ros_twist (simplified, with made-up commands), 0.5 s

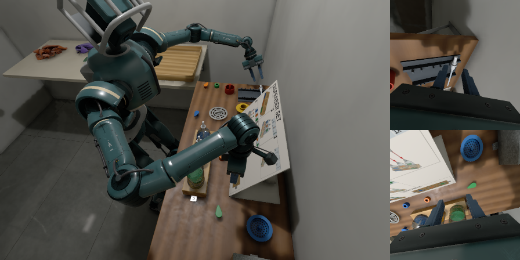R 499 -318 1051, 0 1 -100, -8 -100 -1, 52. L 615 388 924, 43 -40 -81, 88 1 47, 34. Base. Camera 458 -644 1624, -15 64 -76, 98 17 -5

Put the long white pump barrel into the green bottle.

right_twist: {linear: {x: 0.000, y: 0.000, z: 0.000}, angular: {x: 0.00, y: 0.00, z: 0.00}}
right_gripper: {position: 0.052}
left_twist: {linear: {x: 0.014, y: -0.008, z: -0.032}, angular: {x: 0.00, y: 0.00, z: 0.00}}
left_gripper: {position: 0.034}
cmd_vel: {linear: {x: 0.000, y: 0.000}, angular: {z: 0.000}}
